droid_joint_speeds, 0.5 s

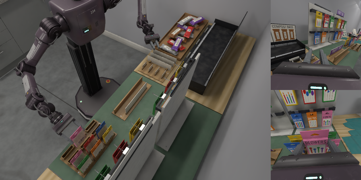R joints -12 51 24 93 -40 -3 -130, 579 -492 187, 89 16 -43, 18 -98 0, 76. L joints -18 95 -51 114 58 18 -110, 433 324 179, 86 -50 -6, -50 -87 0, 26. Torso joints 757. Base. Camera 1084 -568 1153, -41 42 -81, 72 69 0

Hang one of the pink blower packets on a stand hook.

[0.27, -0.07, -0.33, 0.65, 0.00, -0.70, 0.41, 0.33, 0.00, -0.01, 0.00, 0.00, 0.00, 0.00, 0.00, 0.77, 0.001, 0.000, 0.000, 0.000]
